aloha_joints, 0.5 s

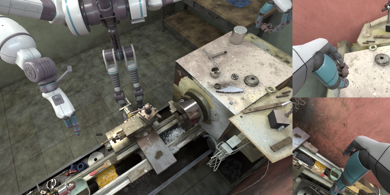R joints -23 140 31 108 -87 36 -143, 724 -233 664, 6 -14 -99, 94 35 1, 76, tips 21 -8 154, 21 123 155, 9 54 93. L joints 56 94 -15 96 69 -93 44, 518 756 791, 0 0 -100, -69 -72 0, 54, tips 21 -19 154, 29 -93 155, 6 -93 155. Torso joints 543. Camera 1152 65 1342, -57 6 -82, 21 98 -8
[0.979, 1.649, -0.253, 1.677, 1.198, -1.618, 0.763, 0.45, 0.021, -0.019, 0.154, 0.029, -0.093, 0.155, 0.006, -0.093, 0.155, -0.396, 2.450, 0.549, 1.889, -1.519, 0.625, -2.487, 0.64, 0.021, -0.008, 0.154, 0.021, 0.123, 0.155, 0.009, 0.054, 0.093, 0.543]

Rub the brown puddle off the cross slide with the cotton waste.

[0.974, 1.597, -0.208, 1.697, 1.142, -1.684, 0.773, 0.31, 0.022, -0.029, 0.153, 0.029, -0.088, 0.154, 0.006, -0.091, 0.154, -0.394, 2.414, 0.567, 1.904, -1.528, 0.655, -2.500, 0.64, 0.021, -0.008, 0.154, 0.021, 0.123, 0.155, 0.009, 0.054, 0.093, 0.544]
